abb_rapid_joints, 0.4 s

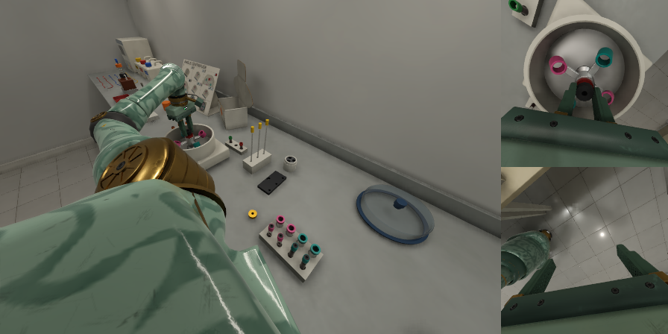R joints 92 31 80 94 48 132 8, 199 -677 197, 0 0 -100, 0 -100 0, 110. L joints 124 117 -97 69 118 -125 -55, 146 764 147, 0 -1 -100, -78 -63 0, 28. Torso joints 286. Base. Head 65 43. Camera 122 76 527, 31 66 -68, 91 -42 0
T_ROB_R: MoveAbsJ [91.7,31.2,79.9,93.7,47.8,131.5,8.3], vmax, fine, tool0;
T_ROB_R: g_MoveTo 110.0;
T_ROB_L: MoveAbsJ [124.3,116.7,-97.2,69.2,118.1,-124.9,-55.5], vmax, fine, tool0;
T_ROB_L: g_MoveTo 28.4;
Set_torso [286.3];
Set_base [0.0,0.0,0.0];
Set_head [64.9,43.0];

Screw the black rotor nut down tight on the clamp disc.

T_ROB_R: MoveAbsJ [91.6,31.3,80.0,93.7,47.9,131.5,8.3], vmax, fine, tool0;
T_ROB_L: MoveAbsJ [133.2,117.7,-98.6,69.6,115.7,-131.1,-102.7], vmax, fine, tool0;
T_ROB_L: g_MoveTo 22.4;
Set_base [0.1,-0.2,0.0];
